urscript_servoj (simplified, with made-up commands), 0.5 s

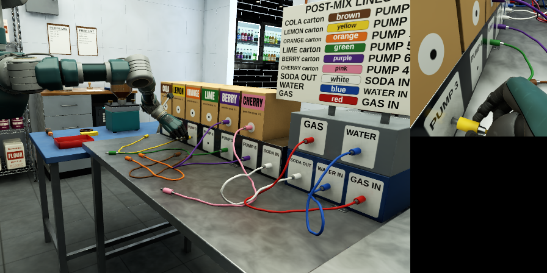R joints 96 37 -125 78 -123 86 -4, 657 -360 874, 54 -25 -80, -41 -91 0, 4, tips 16 34 123, 16 60 125, 7 45 63, -11 43 56, -22 42 50. Torso joints 657. Base. Camera -476 -1105 1195, 85 48 -23, 50 -87 3
servoj([1.6789, 0.6493, -2.1834, 1.3598, -2.1487, 1.5084, -0.0611])
rq_move(245)
set_thumb([0.016, 0.034, 0.123])
set_index([0.016, 0.060, 0.125])
set_middle([0.007, 0.045, 0.063])
set_ring([-0.011, 0.043, 0.056])
set_little([-0.022, 0.042, 0.050])
set_torso([0.657])
set_base([0.000, 0.000, 0.0000])

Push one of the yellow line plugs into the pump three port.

servoj([1.6736, 0.6413, -2.1808, 1.3300, -2.1468, 1.4966, -0.0788])
rq_move(255)
set_thumb([0.019, 0.065, 0.109])
set_index([0.022, 0.030, 0.110])
set_ring([-0.011, 0.042, 0.057])
set_little([-0.021, 0.041, 0.051])
set_base([0.000, 0.000, -0.0002])
